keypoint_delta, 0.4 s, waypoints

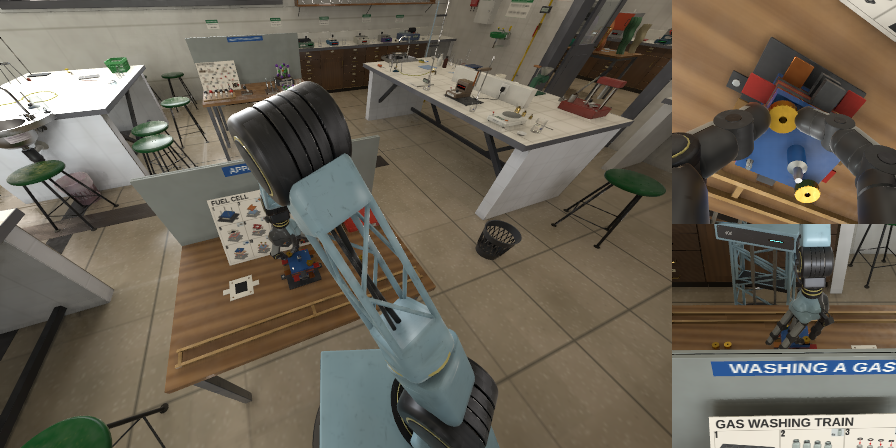R -193 751 548, 0 100 0, 68 0 74, 18, tips 0 -23 175, 30 118 162, 0 19 177, -30 118 163. Camera 1644, 0 73 69, 100 0 0

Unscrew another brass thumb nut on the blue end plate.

R500499500527500506472501494t500522491i500488508m500466483r500489507
